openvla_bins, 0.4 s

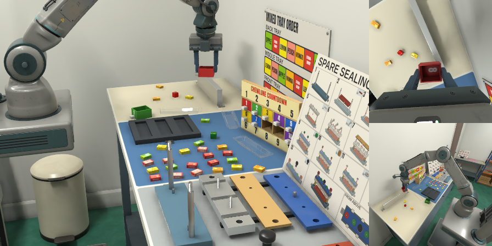R 77 -191 1714, 4 88 47, 99 3 -12, 53. Base. Camera 558, -3 -93 -36

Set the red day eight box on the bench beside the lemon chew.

110 149 114 132 55 99 112 128 128 128
